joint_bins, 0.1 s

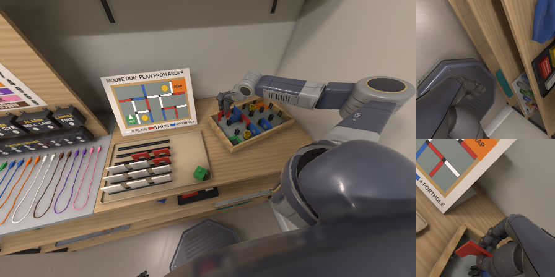R joints 67 95 -101 93 75 -46 32, 549 -329 995, 0 0 -100, 100 4 0, 3, tips 15 38 125, 23 56 126, 7 56 126, -10 40 64, -21 39 57. L joints 1 -24 61 66 54 -98 -1, 98 250 686, 6 -99 -14, -40 -15 90, 96, tips 15 12 123, 21 -106 124, 4 -106 125, -13 -107 122, -28 -104 102. Torso joints 612. Base. Head -25 52. Camera 99 -33 1466, 55 -26 -79, -42 -91 0

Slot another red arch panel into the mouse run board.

128 125 126 127 125 130 128 0 128 128 128 128 128 128 128 128 128 128 128 128 128 128 128 128 128 128 128 128 128 128 255 128 128 128 128 128 128 128 128 128 128 128 128 128 128 128 128 128 128 128 128 128
